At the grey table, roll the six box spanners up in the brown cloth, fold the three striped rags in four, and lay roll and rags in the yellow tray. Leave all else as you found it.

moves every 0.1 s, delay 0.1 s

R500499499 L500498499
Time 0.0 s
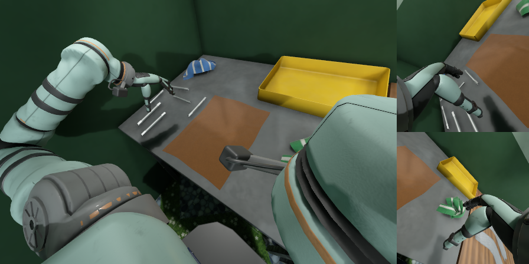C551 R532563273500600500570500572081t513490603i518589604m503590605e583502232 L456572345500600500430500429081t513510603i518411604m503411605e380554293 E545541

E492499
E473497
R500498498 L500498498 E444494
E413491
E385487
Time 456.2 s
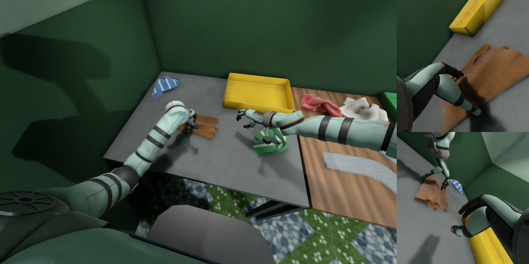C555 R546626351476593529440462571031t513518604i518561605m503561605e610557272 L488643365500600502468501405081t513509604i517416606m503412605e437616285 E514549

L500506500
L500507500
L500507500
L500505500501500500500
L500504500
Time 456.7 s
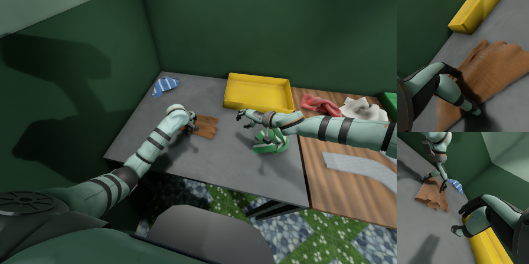C555 R546626351476593529440463571031t513518604i518561605m503561605e610557272 L489647365501600503468503405081t513509604i517416606m503412605e436616284 E514549

Li501496499
Li501496499
Li501496499
Li500499500
Lt500494501i500503501m500502500
L500499500t500489501i500509501m500508500
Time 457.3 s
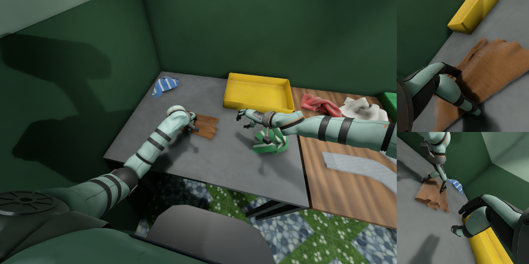C555 R546626351476593529440462571031t513518604i518561605m503561605e610557272 L489648366501600503468503405081t513509604i518412605m503412605e436616284 E514549

L500499501t500486501i500513501m500512500
L500499502t500487500i500511500m500512500
L500499502t500488500i500510500m500512500
L501499502t500499500i500511500m500512500
L501499502t500492501i499503500m500502500
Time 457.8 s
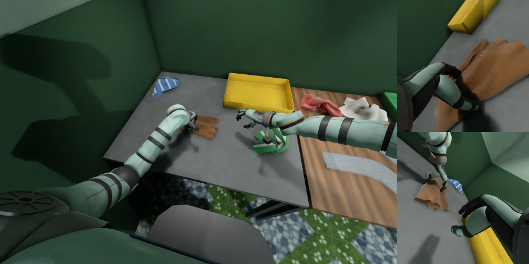C555 R546626351476593529440462571031t513518604i518561605m503561605e610557273 L489648367501600503468503405065t513500604i518423605m504423606e436616285 E514549

L500499502t501477499i499511500m500505499
L500499501t502461496i499519499m500509499
L500499501t503458493i499523498m500512498
L501499502t503460493
L501499503i500523497
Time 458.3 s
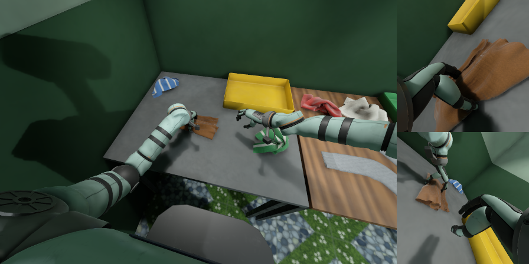C555 R546626351476593529440462571031t513518604i518561605m503561605e610557273 L490648368501600503468503405061t513499604i517425606m503425605e437615286 E514549

Lt503460492i500524497m501513498
L500499502
L501499502m500513498
L501499502
L501499502t503459491
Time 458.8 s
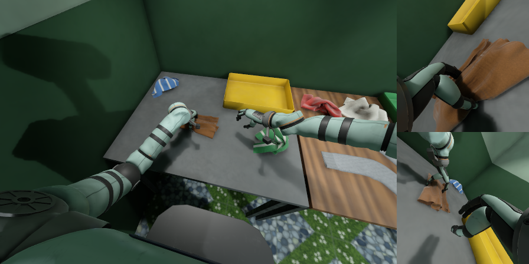C555 R546626351476593529440462571031t513518604i518561605m503561605e610557273 L490648369501600502468503405060t513498604i518426606m504425605e438615287 E514549

L500499502m500514498
L500499502i499525496
hold
hold
hold
hold
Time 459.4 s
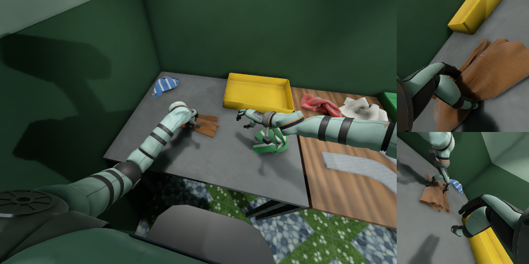C555 R546626351476593529440462571031t513518604i518561605m503561605e610557273 L490648370501600502468503405060t513498604i517426605m503425605e438614288 E514549

hold
L500498499503500499500
L500497498505500498500
L499497498507500497500
L499497498507500497500
L499497497507500498500
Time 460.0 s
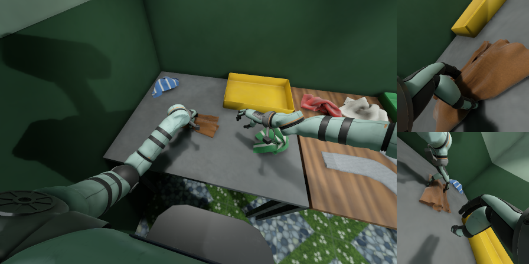C555 R546626351476593529440462571031t513518604i518561605m503561605e610557272 L490648370504599510468510406060t513498604i517426605m503425605e437615286 E514549

L499497497508500498500
L499497498508500497500t502459491m501514498
L499497498508500497500t503458489i500528495m500513497
L499498498508500497500t503465489i500523495m500512498
L499498497507500498500t501486495i500514497m500509499
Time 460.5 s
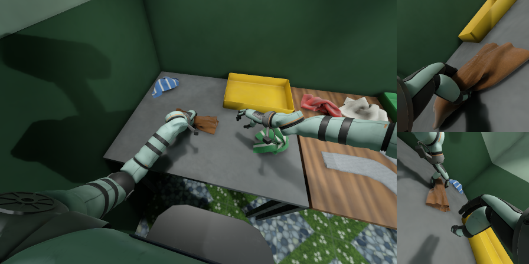C555 R546626351476593529440462571031t513518604i518561605m503561605e610557273 L490646370508597523469525408014t514468600i517443604m504439603e433618281 E514549

L499498498507500498500t500498501i500507499m500504501e495502494
L500498498507500497500t500503502i500503500m500502501
L499498498507500497500t500505503i500500501m500501501
L499497497507500498500t500505502i500499501m500500501
L499496497508500498500
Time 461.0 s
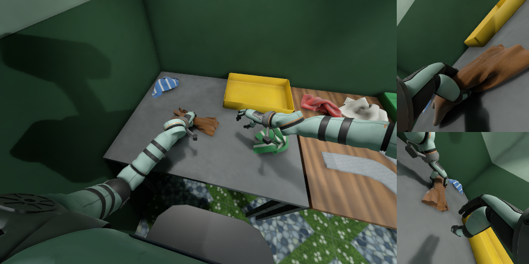C555 R546626351476593529440463571031t513518604i518561605m503561605e610557272 L490646369513592536470538413015t513472603i518445604m503444604e431620276 E514549

L499496497507500497500i500501500m500501500
L499496498507500497500i500501500m500501500
L499497497507500498500t500500501
L499497497507500498500i500500501
L500497497507500498500
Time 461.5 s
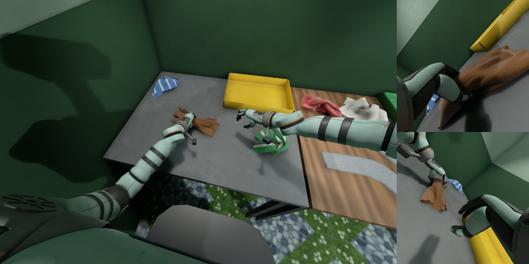C555 R546626351476593529440463571031t513518604i518561605m503561605e610557272 L490644368517586548472551419019t513476604i518445605m503444605e430622271 E514549

L499497497507500498500i500501500
L499498497505500498500t500498499m500501500
L500498498
hold
L500498499501500500500
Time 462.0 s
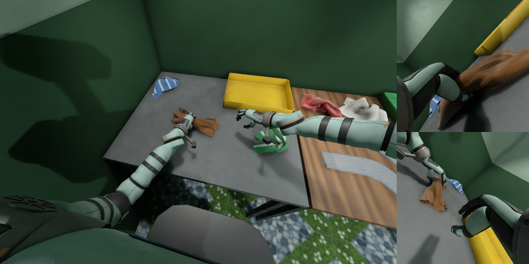C555 R546626351476593529440463571031t513518604i518561605m503561605e610557272 L490644368519581555473558423019t512476604i518445605m503445605e431623266 E514549

hold
L499498499
hold
hold
hold
